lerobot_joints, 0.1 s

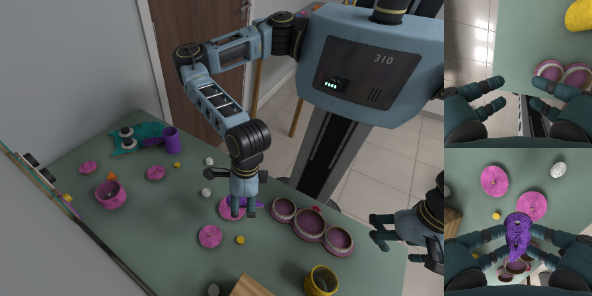R joints 79 36 -87 103 -100 88 32, 453 -104 100, 1 1 -100, -82 -57 -1, 28, tips 19 -22 108, 19 23 109, -19 20 109, -19 -20 109. L joints 98 71 -110 134 -97 79 -13, 348 232 101, 0 0 -100, 23 -97 0, 35, tips 18 26 110, 19 -26 110, -19 -25 110, -19 26 110. Torso joints 669. Base. Camera 729 43 618, -56 -42 -72, -60 80 -1
{"right_j1.pos": 79.3, "right_j2.pos": 36.3, "right_j3.pos": -87.5, "right_j4.pos": 103.5, "right_j5.pos": -99.8, "right_j6.pos": 87.6, "right_j7.pos": 32.3, "right_grip.pos": 25, "right_thumb_x.pos": 18.7, "right_thumb_y.pos": -22.0, "right_thumb_z.pos": 108.2, "right_index_x.pos": 18.6, "right_index_y.pos": 22.6, "right_index_z.pos": 108.6, "right_middle_x.pos": -18.6, "right_middle_y.pos": 19.7, "right_middle_z.pos": 109.4, "right_ring_x.pos": -18.6, "right_ring_y.pos": -19.9, "right_ring_z.pos": 109.2, "left_j1.pos": 98.1, "left_j2.pos": 70.5, "left_j3.pos": -110.3, "left_j4.pos": 133.8, "left_j5.pos": -97.0, "left_j6.pos": 79.0, "left_j7.pos": -13.2, "left_grip.pos": 31, "left_thumb_x.pos": 18.4, "left_thumb_y.pos": 25.7, "left_thumb_z.pos": 110.3, "left_index_x.pos": 18.6, "left_index_y.pos": -25.6, "left_index_z.pos": 109.9, "left_middle_x.pos": -18.6, "left_middle_y.pos": -25.4, "left_middle_z.pos": 110.1, "left_ring_x.pos": -18.6, "left_ring_y.pos": 25.6, "left_ring_z.pos": 109.9, "t1.pos": 668.9, "forward.pos": 0.0, "left.pos": 0.0, "turn_left.pos": 0.0}

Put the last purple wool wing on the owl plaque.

{"right_j1.pos": 79.3, "right_j2.pos": 52.9, "right_j3.pos": -86.4, "right_j4.pos": 112.7, "right_j5.pos": -97.8, "right_j6.pos": 87.5, "right_j7.pos": 18.9, "right_grip.pos": 12, "right_thumb_x.pos": 18.6, "right_thumb_y.pos": -20.7, "right_thumb_z.pos": 107.4, "right_index_x.pos": 18.6, "right_index_y.pos": 20.2, "right_index_z.pos": 107.4, "right_middle_x.pos": -18.6, "right_middle_y.pos": 15.1, "right_middle_z.pos": 106.7, "right_ring_x.pos": -18.6, "right_ring_y.pos": -15.7, "right_ring_z.pos": 106.6, "left_j1.pos": 98.1, "left_j2.pos": 70.4, "left_j3.pos": -110.3, "left_j4.pos": 133.8, "left_j5.pos": -97.0, "left_j6.pos": 79.1, "left_j7.pos": -13.1, "left_grip.pos": 31, "left_thumb_x.pos": 18.4, "left_thumb_y.pos": 25.4, "left_thumb_z.pos": 110.0, "left_index_x.pos": 18.6, "left_index_y.pos": -26.1, "left_index_z.pos": 109.8, "left_middle_x.pos": -18.6, "left_middle_y.pos": -25.7, "left_middle_z.pos": 110.3, "left_ring_x.pos": -18.6, "left_ring_y.pos": 25.3, "left_ring_z.pos": 109.6, "t1.pos": 668.9, "forward.pos": -0.1, "left.pos": 0.1, "turn_left.pos": 0.0}
